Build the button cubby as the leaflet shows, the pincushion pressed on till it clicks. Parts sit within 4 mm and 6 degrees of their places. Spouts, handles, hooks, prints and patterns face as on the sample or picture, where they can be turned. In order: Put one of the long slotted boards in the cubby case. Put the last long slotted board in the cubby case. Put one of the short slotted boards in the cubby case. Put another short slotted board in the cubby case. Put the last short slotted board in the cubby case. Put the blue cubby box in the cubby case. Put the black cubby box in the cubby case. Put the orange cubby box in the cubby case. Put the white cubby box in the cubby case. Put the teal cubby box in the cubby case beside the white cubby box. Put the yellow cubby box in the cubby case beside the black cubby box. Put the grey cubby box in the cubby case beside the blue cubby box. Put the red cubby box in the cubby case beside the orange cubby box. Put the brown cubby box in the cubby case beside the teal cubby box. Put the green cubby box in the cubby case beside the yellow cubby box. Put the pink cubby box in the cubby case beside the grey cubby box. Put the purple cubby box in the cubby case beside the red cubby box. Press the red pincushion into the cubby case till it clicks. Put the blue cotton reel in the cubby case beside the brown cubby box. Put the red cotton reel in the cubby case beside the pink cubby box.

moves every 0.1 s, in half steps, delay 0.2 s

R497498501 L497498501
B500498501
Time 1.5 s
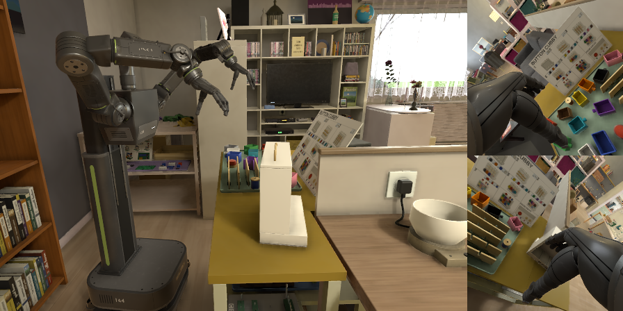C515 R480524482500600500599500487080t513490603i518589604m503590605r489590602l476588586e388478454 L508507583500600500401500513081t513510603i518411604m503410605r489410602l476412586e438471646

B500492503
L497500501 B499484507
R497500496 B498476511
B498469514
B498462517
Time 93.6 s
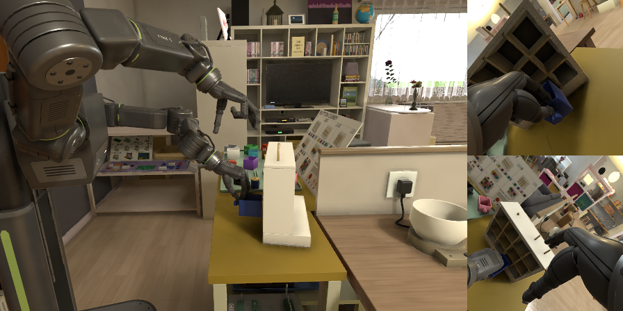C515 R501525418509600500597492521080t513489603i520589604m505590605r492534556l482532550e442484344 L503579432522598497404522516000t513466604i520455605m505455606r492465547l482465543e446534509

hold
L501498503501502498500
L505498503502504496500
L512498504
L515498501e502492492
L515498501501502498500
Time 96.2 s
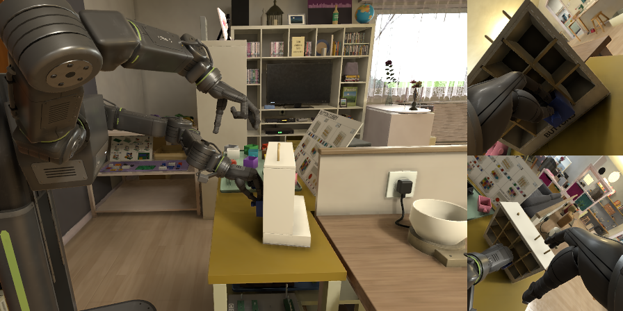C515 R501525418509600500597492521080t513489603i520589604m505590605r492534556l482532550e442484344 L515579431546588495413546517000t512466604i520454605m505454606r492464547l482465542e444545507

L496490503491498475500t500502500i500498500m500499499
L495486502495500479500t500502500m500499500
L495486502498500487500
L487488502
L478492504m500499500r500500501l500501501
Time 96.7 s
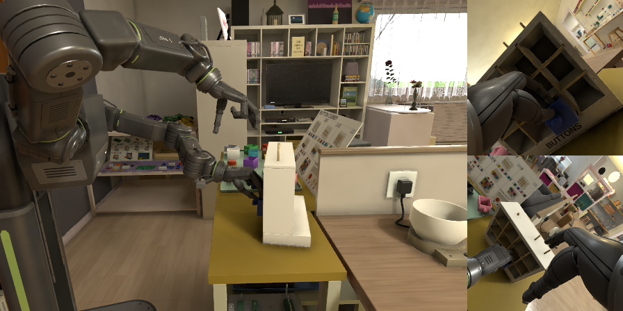C515 R501525418509600500597492521080t513489603i520589604m505590605r492534556l482532550e442484344 L515577431560579490422561512005t512469604i520452605m505452606r492465547l482465542e443549509

L465500506m500499499r500501505l500502504
L455508508501500503500l500501503
L455524508501500510500l501501505e495506513
L463534505502500517500
L485538503504500518500r500500502l501501503
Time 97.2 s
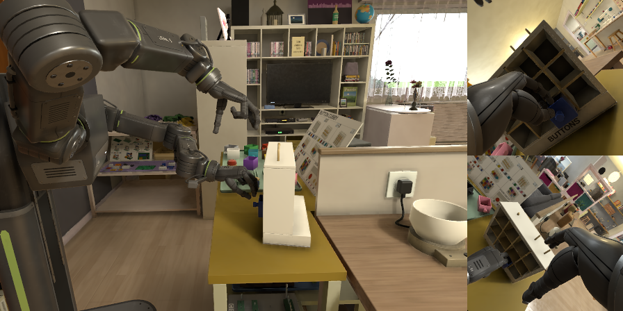C515 R501525418508600500597492521080t513489603i520589604m505590605r492534556l482532550e442484344 L508577432559580490421560512005t512469604i520452605m505451605r492466552l482466546e442551512

L507532499502500517500
L526520498502500513500l500500502
L534508496r500500502
L529500497
L519498499
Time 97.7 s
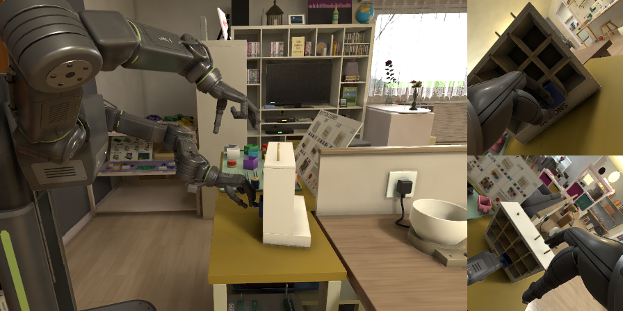C515 R501525418509600500597492521080t513489603i520589604m505590605r492534556l482532550e442484344 L509584431550586492415551514006t512469604i520452605m505451605r492466554l482467550e442551511

L509498500
hold
hold
hold
L491492504
L484488509
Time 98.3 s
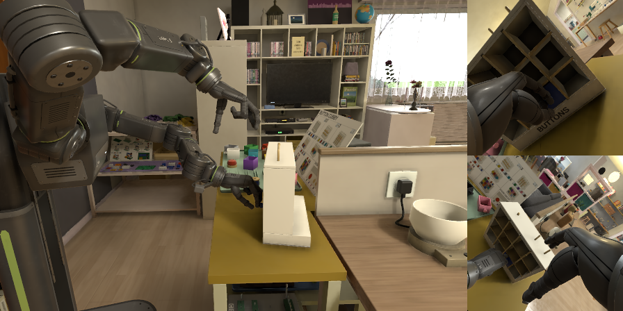C515 R501525418509600500597492521080t513489603i520589604m505590605r492534556l482532550e442484344 L513584431549587492415550514006t512469604i520452605m505451605r492466555l482467550e442551508

L476486528e496492532
L473490549e490492552
L475498575e482494572
L482506588e474498579
L487510579e473502567
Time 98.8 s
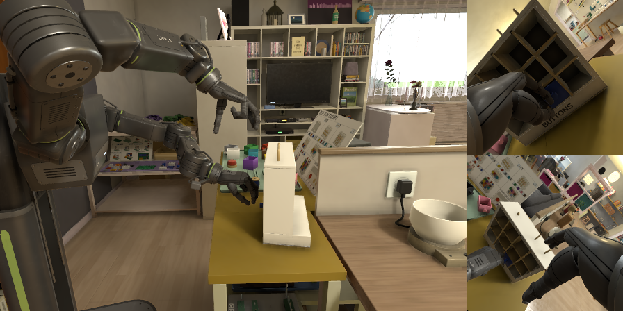C515 R501525418508600500597492521080t513489603i520589604m505590605r492534556l482532550e442485344 L510582435550586492415550514006t512469604i520452605m505451605r492466555l482467550e442550513

L491508559e479500548
L494504533
hold
hold
hold
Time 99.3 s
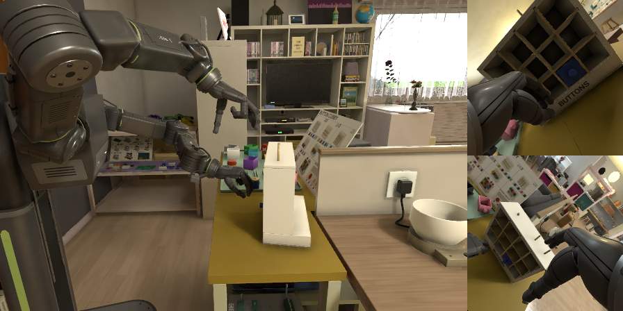C515 R501525418509600500597492521080t513489603i520589604m505590605r492534556l482532550e442484344 L507584450550586492415550514006t512469604i520452605m505451605r492466555l482467550e437549527

B500500501
B502503507
B504508520
B507513535
B510518548
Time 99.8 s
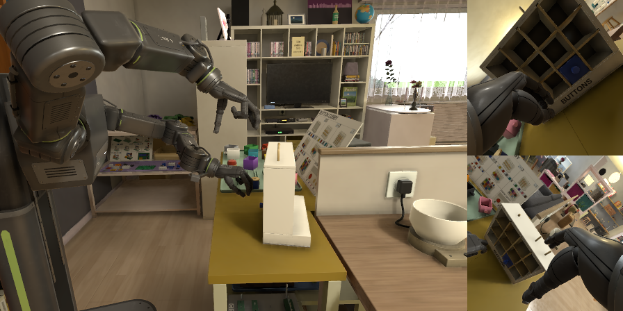C515 R501525422509600501597491523080t513489603i520589604m505590605r492534556l482532550e444484348 L507584454550586494414550512006t512469604i520452605m505451605r492466555l482467550e435549530

B513523558
B514526567
B515528572
B515529575
B515529574
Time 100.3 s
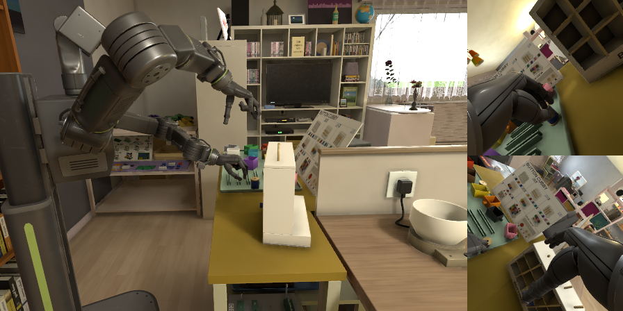C515 R505525461508600502591492541080t513489603i520589604m505590605r492534556l482532550e461484372 L504584493550587503414550495006t512469604i520452605m505451605r492466555l482467550e421549550

B514527570
R496498498 B513525563
B511521554
B509516543
B506511529
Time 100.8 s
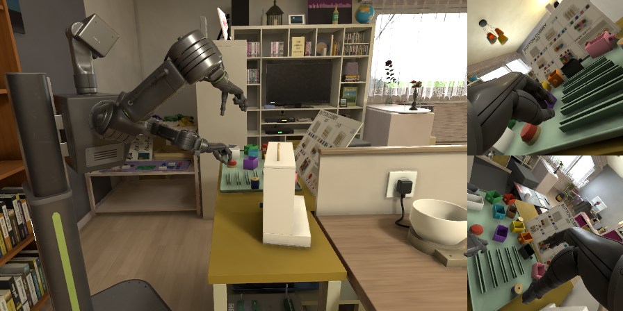C515 R497525511507600504577492563080t513489603i520589604m505590605r492534556l482532550e477484414 L488584542548587515418550473006t512469604i520452605m505451605r492466555l482467550e393549577

B503505514
hold
hold
hold
hold
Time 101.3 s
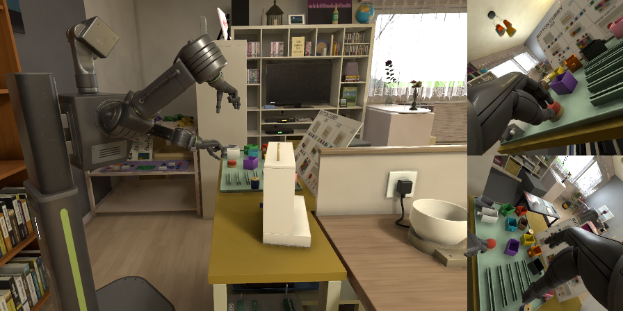C515 R493525524507600505573492568080t513489603i520589604m505590605r492534556l482532550e481484430 L482584554547586519420550467006t512469604i520452605m505451605r492466555l482467550e381549584

hold
hold
hold
R503504499500496500500t500501500i500497501m500499500 L488492509499502502500
R509512500500492500500t500506501i500491501m500493500e514524499 L478486524500504504500
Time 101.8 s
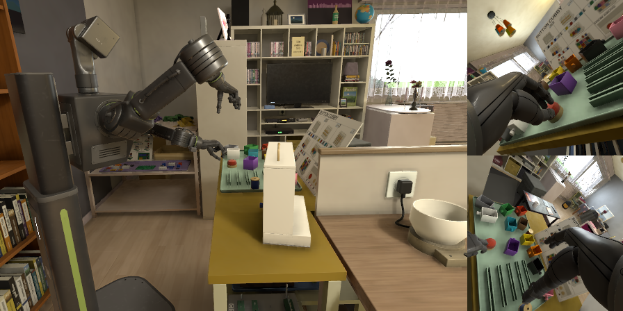C515 R493525524507600505573492568080t513489603i520589604m505590605r492534556l482532550e481484430 L482584554546587519420550467006t512469604i520452605m505451605r492466555l482467550e382549584

R522526501500484500500t500511501i500486501m500488500e524544493 L459474551497506510500
R531536501500478500500t500515501i500488500m500488500e529560488 L443466567497510514500
R541544499503474499500t500513500i500490500m500488500e526566485 L430458583496512516500
R544546499503472499500t500512500i500489500m500488500e522560485 L425454589495512518500
R546548500503472499500t500513500i500488500m500488500e518556487 L423452593495512518500
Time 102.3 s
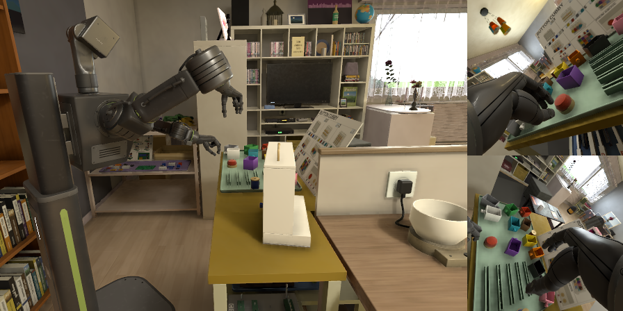C515 R497530524506600505565492575062t513502605i520575605m505578605r492534556l482532550e484491428 L475580563542590516416545470006t512469604i520452605m505451605r492466555l482467550e374544589

R546548500501470498500t500514500i500489500m500488500e516552491 L423450593494512520500
R546550500500472500500t500511500i500488500m500488500 L423452593494514520500
R547548501503472499500t500510500i500488500m500488500 L423450593494514520500
R547550501502472501500t500509500i500494500m500492500 L423452593494512520500
R546548500503470499500t500503500i500495500m500494500 L423450593495512518500
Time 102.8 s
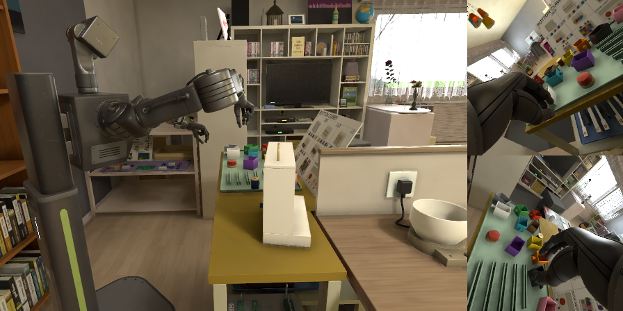C515 R508541524505600507547491588026t513520605i520558606m505560605r492534556l482532550e488503425 L458570584530595509408531478006t512469604i520452605m505451605r492466555l482467550e354529599

R546548500500470500500t500503500m500496500 L425452589495512518500
R546548500501470498500t500502499i500496499m500498499 L430456583495512518500e448466495
R547550501503470499500t501509497i499495498m500495498r500500498l500501499 L444466565495510513500e466478495
R547550501503470499500t500501500i500499500m500499500r500500499l500501500 L462476545497508510500
R547548501503470499500t500500501i500502501m500500501 L479486523
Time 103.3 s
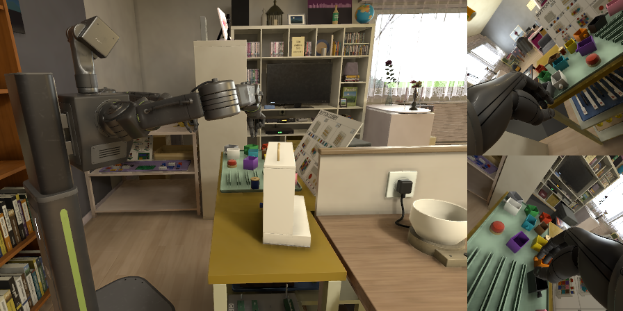C515 R519553524503600509526491596011t513526604i520550605m505551605r492534556l482532550e490509426 L442560603517598503403518485006t512469604i520452605m505451605r492466555l482467550e337517599

R547548501501470498500m500502501r500500501l500500501
R546550500501470498500
R546550500501470498500
R546548500503472499500
R547548501503470499500
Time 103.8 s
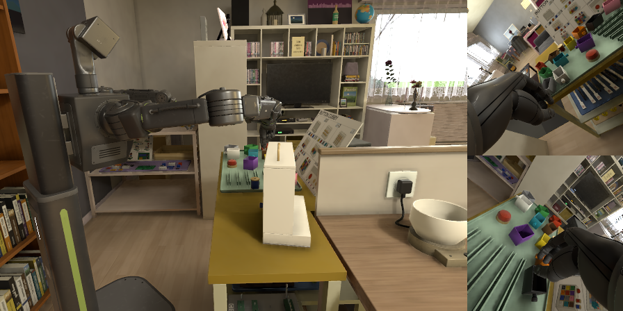C515 R530564524500599510503490599011t513528605i520551606m505551605r492534556l482533550e493515432 L438558608514599502402514488006t512469604i520452605m505451605r492466555l482467550e334516599

R547548501501470498500
R547550501501470498500
R545548501501472498500
R540544501500474500500
R531534501501480498500
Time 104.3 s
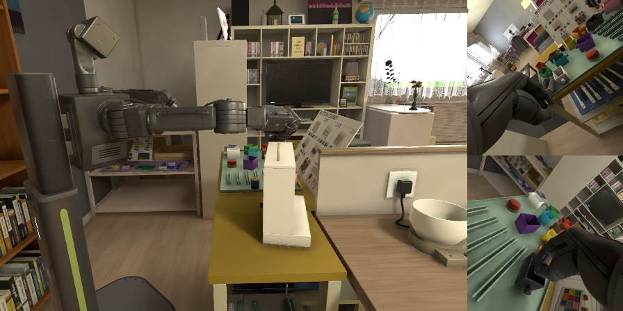C515 R542576525497599511478488597011t513528605i520551606m505551605r492534556l482533550e496525449 L438558608514599502402514488006t512469604i520452605m505451605r492466555l482467550e334516599

R521524500501486498500
R510512499501492498500
L496498498
hold
hold
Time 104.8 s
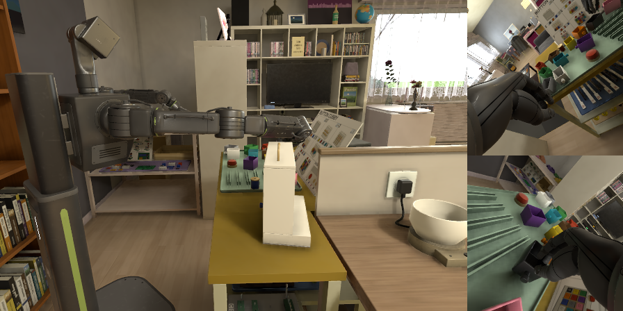C515 R547582525496599512468488594011t513528605i520551606m505551605r492534556l482533550e495531463 L438558608514599502402514488006t512469604i520452605m505451605r492466555l482467550e334516599

hold
R496504498
R495512497500502500500
R495520497
R496526495498504499500
R496524498
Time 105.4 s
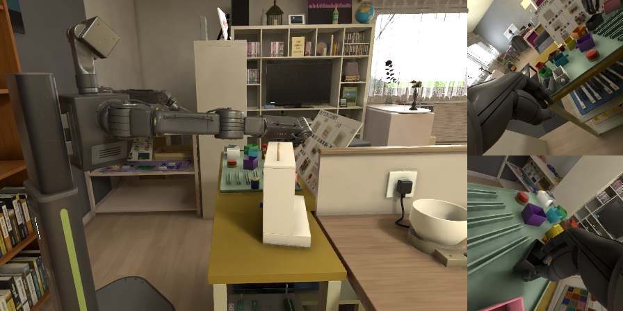C515 R547584525496599512468488594011t513528605i520551606m505551605r492534556l482533550e495532463 L438558608514599502402514488006t512469604i520452605m505451605r492466555l482467550e334516599

R496520498t500504500i500496500m500497500
Rt500506500i500494500m500495500
Rt500506500i500493500m500495500
Rt500506500i500493499m500495500
Rt500505500m500495500
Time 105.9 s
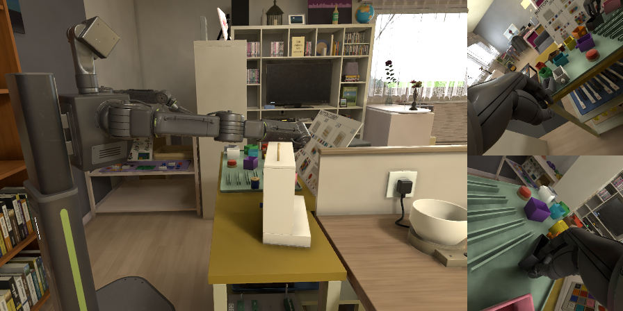C515 R547588525497599511470489595004t513531605i520547606m505548605r492534556l482533550e494534463 L438558608514599502402514488006t512469604i520452605m505451605r492466555l482467550e334516599

Rt500505498m500498499r500500499
Rt501511496i498495498m500497498r500500498l500500498
R495488497t501515493i498492497m499495496r500500497l501500498
R491470500
R477440501t502515494i498491496m499493496r500500498l501500498
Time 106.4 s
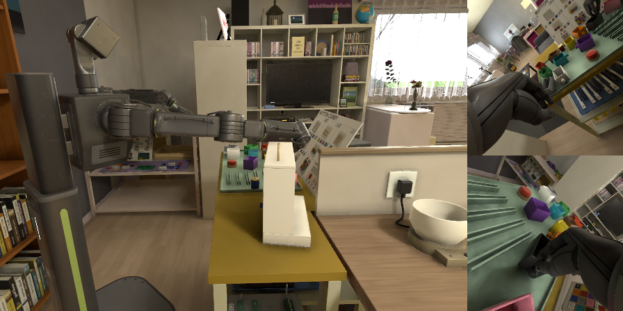C515 R547588525497599511470489595000t513534605i520545606m505546606r492534555l482533549e494534463 L438558608514599502402514488006t512469604i520452605m505451605r492466555l482467550e334516599

R461412504r500500498
R442392507i497491497r500500498l500500498
R426382510e499438429
R415384514m500493497r500500498l500500498e496442439
R411396513e494448452
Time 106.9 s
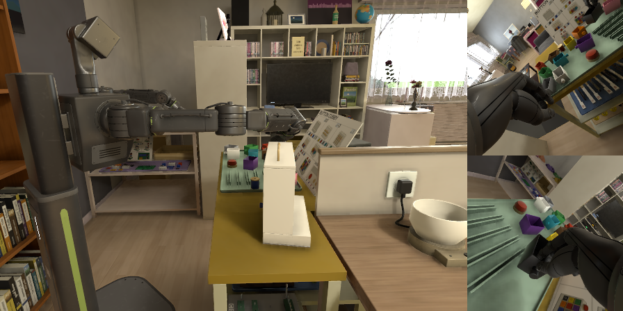C515 R538569526497599511470489595000t512534604i520544606m505546605r492533551l482533546e496523449 L438558608514599502402514488006t512469604i520452605m505451605r492466555l482467550e334516599

R423420513e492464464
R442446510r500501498l500501498e493476478
R468472505
R486488501
hold
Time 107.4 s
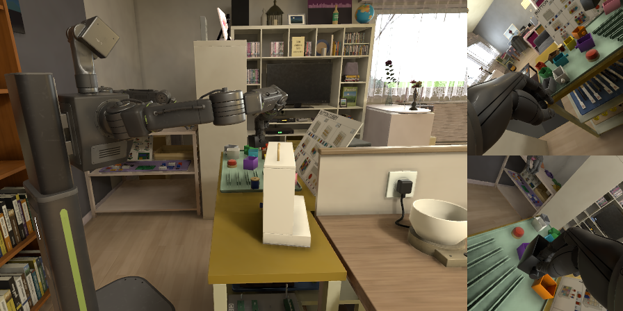C515 R524554529497599511470489595000t512534604i520544606m505546605r492534549l482534544e495515441 L438558608514599502402514488006t512469604i520452605m505451605r492466555l482467550e334516599

Rr500501499l500501499
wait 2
B501503495
Rr499501499 B504509487
B507516477
B510523469
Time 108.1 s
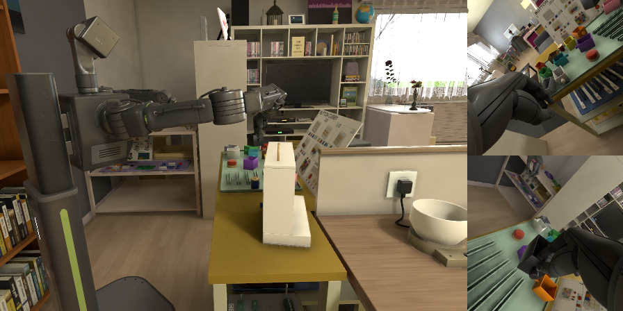C515 R523553529497599511470489595000t512534604i520544606m505546605r492535547l482535543e494515440 L438558608514599502402514488006t512469604i520452605m505451605r492466555l482467550e334516599

B513529460
B516534451
B519539443
B521544437
R497498501 B523548432
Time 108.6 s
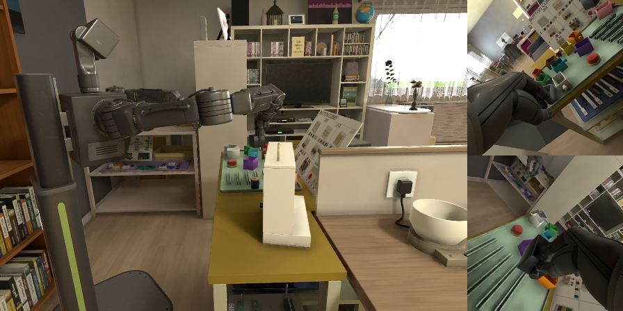C515 R524553522498599511482489598000t512534604i520544606m505546605r491536547l482535543e484515438 L450558611514599500401514501006t512469604i520452605m505451605r492466555l482467550e346516615

B525551426
B527553422
B528555419
B528556418
B529557417
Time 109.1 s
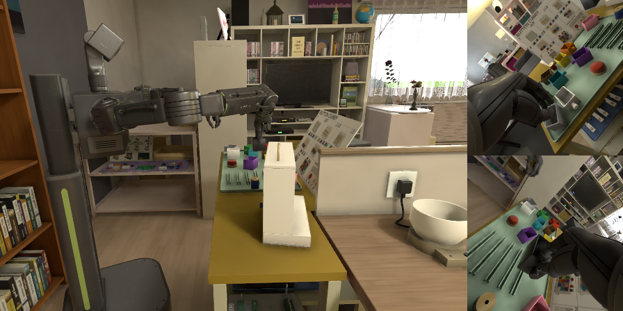C515 R522553506501599511511489599000t512534604i520544606m505546605r491536547l482535543e457515437 L476558613514599496405514529006t512469604i520452605m505451605r492466555l482467550e382516649

B529557417
B528556418
Rt504514494i498491496 B527554421
B526552424
B524549429
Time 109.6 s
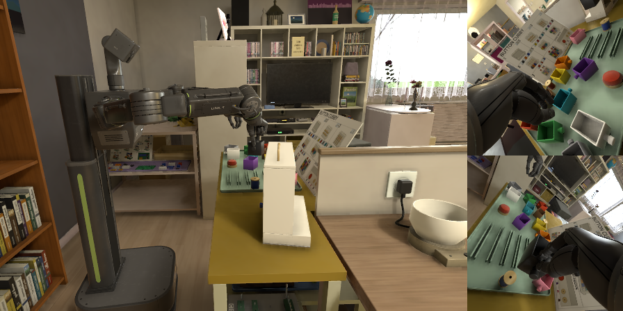C515 R516553492504599510537489592000t512534604i520544606m505546605r491536547l482535543e437515442 L501558607512599492417514554006t512469604i520452605m505451605r492466555l482467550e416516666

B522545435
B519541442
B517536448
B514530456
B511524465
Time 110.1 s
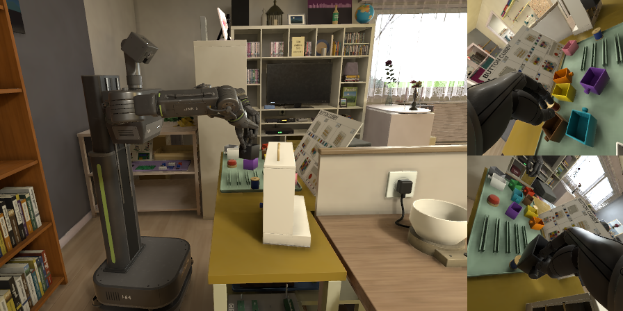C515 R507553480507599509561489578000t513534604i520544606m505545605r491536547l482535543e416515455 L524558595509599489435514574006t512469604i520452605m505451605r492466555l482467550e460516675

B508518474
B505512483
hold
hold
hold
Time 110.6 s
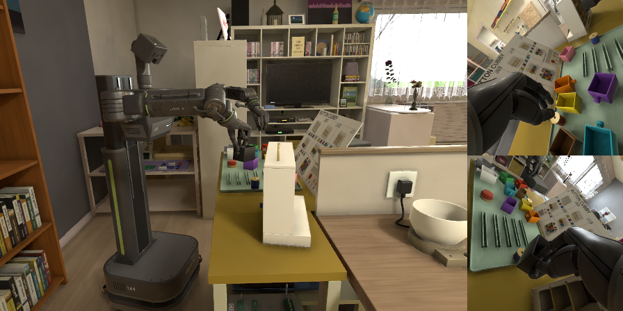C515 R502553476508599508569489572000t513534604i520544606m505545605r491536547l482535543e411515459 L531558589508599488443514581006t512469604i520452605m505451605r492466555l482467550e474516675

hold
hold
hold
hold
hold
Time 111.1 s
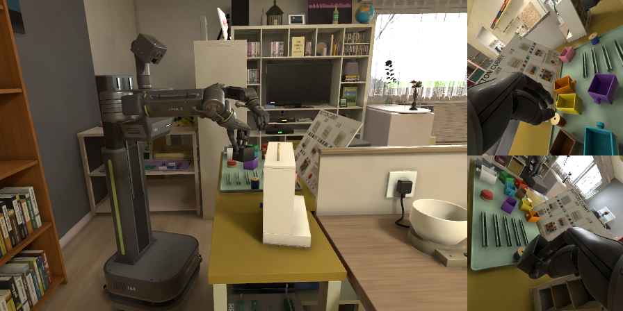C515 R502553476508599508569489572000t513534604i520544606m505545605r491536547l482535543e411515459 L531558588508599488443514581006t512469604i520452605m505451605r492466555l482467550e473516675

hold
R499506497500508500500
R500518491500520500500t502514495
R502538479500538500500
R504552468501554498500
R505564462501564498500
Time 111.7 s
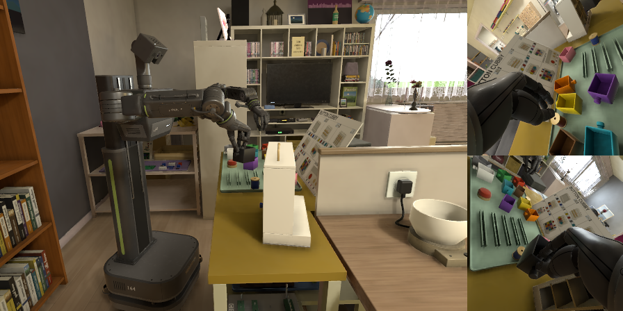C515 R503554475508599508572489569000t513534604i520544606m505545605r491536547l482535543e410515459 L531558588508599488443514581006t512469604i520452605m505451605r492466555l482467550e473516675

R506568460499570497500
R507570458499572497500e484496496
R507568461499572497500
R512558465499568497500e512494504
R517546473499560497500e520504506
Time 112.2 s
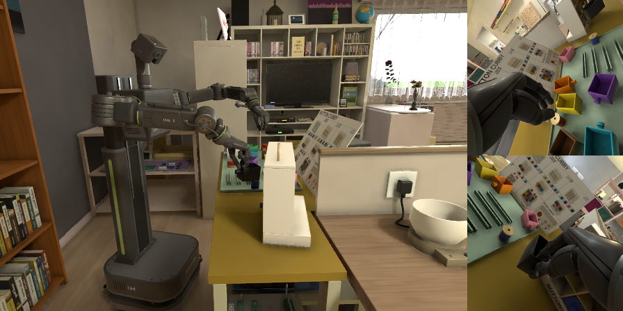C515 R504570466511599503597488523000t513534604i520544606m505545605r491536547l482535543e404517457 L531558588508599488443514581006t512469604i520452605m505451605r492466555l482467550e474516675

R518528483499546497500
R516514488499532497500
R509502496
hold
R500498500500502500500
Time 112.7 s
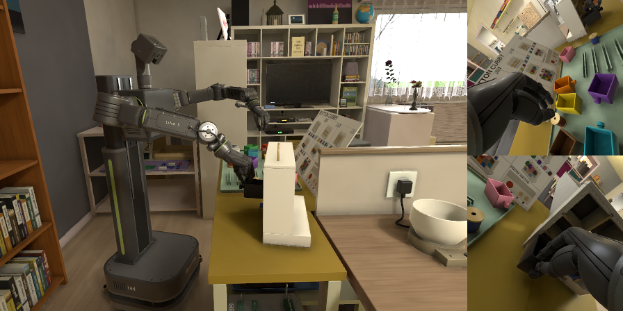C515 R508578461513599499598487487000t513534604i520544606m505545605r491536547l482535543e407517458 L531558588508599488443514581006t512469604i520452605m505451605r492466555l482467550e474516675

hold
hold
R499500502499504497500
R498500504498508495500
R499502502498512492500
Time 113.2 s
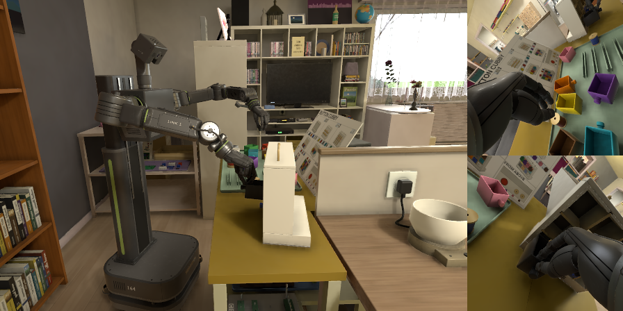C515 R508578460513599498598487484000t513534604i520544606m505545605r491536547l482535543e408517458 L531558588508599488443514581006t512469604i520452605m505451605r492466555l482467550e473516675

R501502503499514490500
R506502501500512491500
R512500499499508493500
R512500499
R509498500
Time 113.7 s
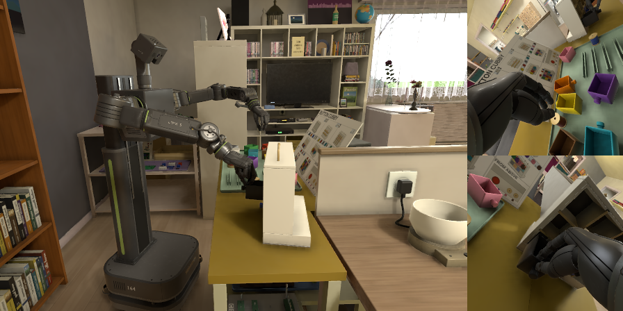C515 R509579460518598496595482476000t513534604i520544606m505545605r491536547l482535543e407518458 L531558588508599488443514581006t512469604i520452605m505451605r492466555l482467550e473516675

R504496500
R502496501
Rt504514495m500493496
R499498502
hold
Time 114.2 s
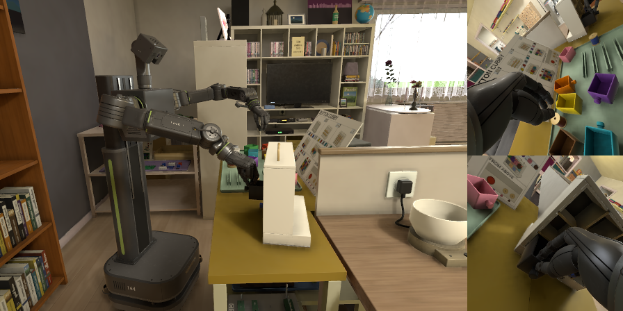C515 R511579460519598495595480475000t513534604i520544606m505545605r491536547l482535543e409519458 L531558588508599488443514581006t512469604i520452605m505451605r492466555l482467550e474516675

hold
R504498500499500497500
R514498499497500494500
R529500497493500478500
R537502495491500466500
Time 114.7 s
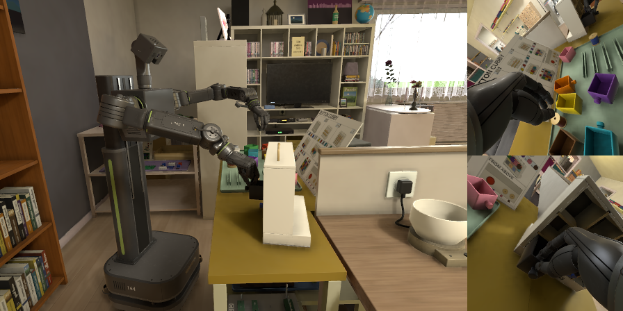C515 R512579460520598495595479475000t514533605i520544606m506545605r491536547l482535543e409519458 L531558588508599488443514581006t512469604i520452605m505451605r492466555l482467550e473516675

R532502495492500460500
R522500496494498460500t502511496i498493497m499495497
R512496499493488467500t501504499i499498499m499498499
R504494502493482471500t500499500i500501500m500500499
R499492502492484473500t500498500i500501500m500501500
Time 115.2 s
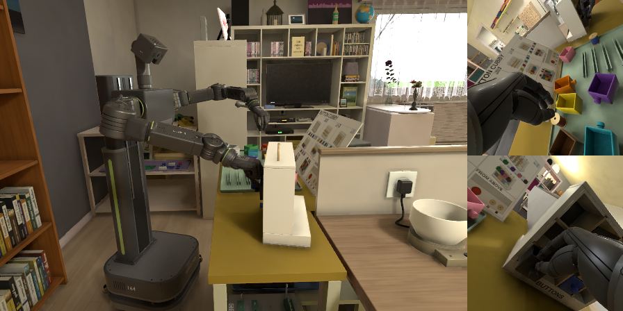C515 R520579459543590490587456478000t513533605i520544606m506546605r491536547l482535543e409526458 L531558588508599488443514581006t512469604i520452605m505451605r492466555l482467550e473516675

R495490502494490474500t500498500i500501500m500501500
R496486500495496479500t500498500i500501500m500502500
R493484501498500487500t500498500i500502500m500503500
R487486502i499502499m500502499
R479494505t500500499i500503500m500501500r500500501l500500501
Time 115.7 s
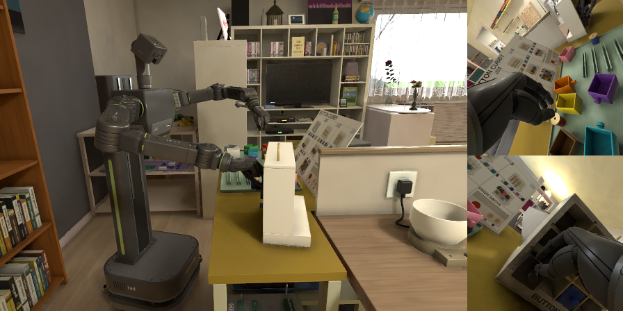C515 R520577459559580490579440488005t513530605i520547606m506548605r491536547l482535543e404536457 L531558588508599488443514581006t512469604i520452605m505451605r492466555l482467550e473516675

R467500507i500502500r500498505l501497503
R457508509501500503500t500501500i500501500r500499504l500499504
R455522508501500510500m499499500r501498504l501499505
R463534505503500515500r500500504l500500504
R486538501504500518500r500500504l501499503
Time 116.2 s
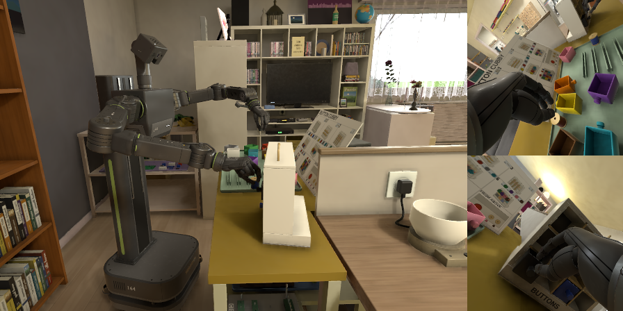C515 R514577460559580490579440487007t513530604i520549606m506550605r491534551l482533546e399536456 L531558588508599488443514581006t512469604i520452605m505451605r492466555l482467550e474516675

R507532499502498517500e529486504
R526520498502498513500i500499500r500500502e545488509
R534508496501500507500l500500501e549488510
R530500498e538494509
R522498498e526498507
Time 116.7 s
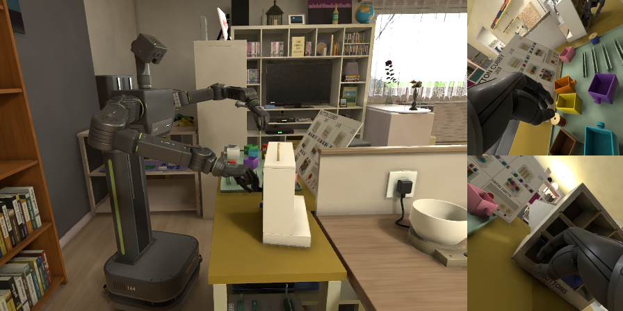C515 R514584460550587492585450486006t513530605i520549606m505549605r492534555l482533550e402533456 L531558588508599488443514581006t512469604i520452605m505451605r492466555l482467550e474516675

Re512502504
hold
R499498502
hold
hold
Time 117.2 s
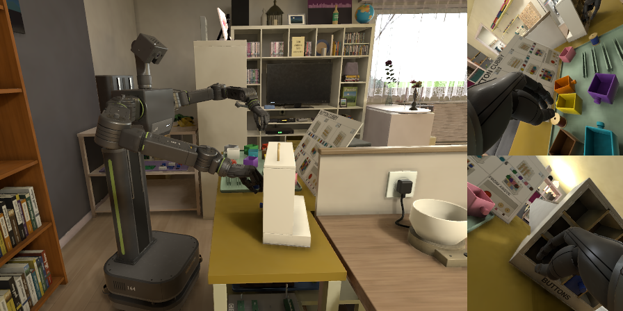C515 R517584459549587492586450486006t513530605i520548606m505549605r492534556l482533550e405533457 L531558588508599488443514581006t512469604i520452605m505451605r492466555l482467550e474516675

R493492505t499497500i500503500m500503500
R488486514499498502500
R488482535500496504500
R496482562500494504500t500499500i500501500
R510488592500492509500
R525494613499490511500
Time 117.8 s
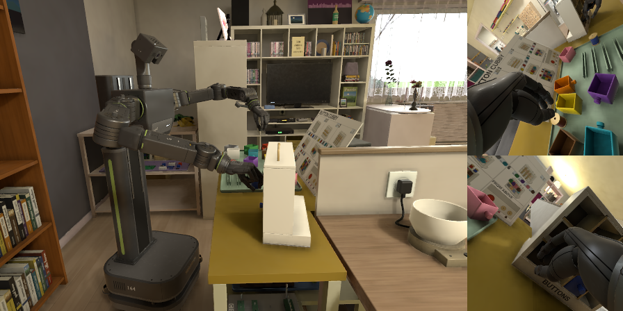C515 R516582463548587493586451487011t512527605i520551606m505551605r492534556l482533550e404532457 L531558588508599488443514581006t512469604i520452605m505451605r492466555l482467550e474516675

R534498627501488512500e574484526
R536498631501486512500e578488533
R538496632501486512500e581488539
R538496632500486513500e585490548
R536500631501486512500e589488555 Le501500498
